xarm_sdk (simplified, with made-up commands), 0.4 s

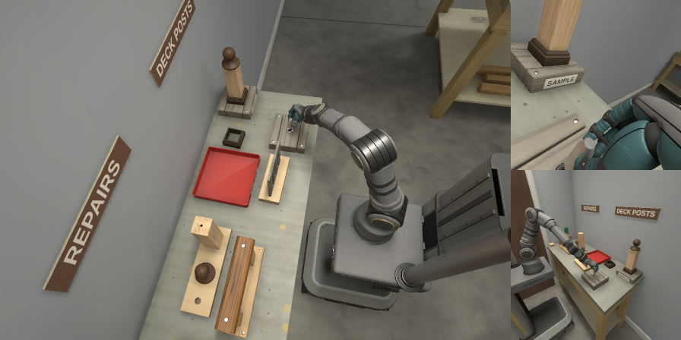R 396 -351 888, 33 7 -94, 35 -93 5, 11, tips 13 26 104, 18 52 105, 3 47 104. Base. Camera 320 360 1879, 16 -42 -89, -98 -20 -8
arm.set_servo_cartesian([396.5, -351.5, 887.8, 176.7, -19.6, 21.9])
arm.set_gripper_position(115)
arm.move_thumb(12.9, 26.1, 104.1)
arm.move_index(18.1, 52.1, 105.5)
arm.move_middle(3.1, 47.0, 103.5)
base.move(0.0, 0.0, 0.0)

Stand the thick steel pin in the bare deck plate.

arm.set_servo_cartesian([396.6, -352.2, 869.9, 176.6, -19.7, 21.9])
arm.set_gripper_position(6)
arm.move_thumb(15.9, 37.8, 100.7)
arm.move_index(17.3, 41.8, 102.0)
arm.move_middle(3.3, 46.9, 103.5)
base.move(0.0, 0.1, 0.0)
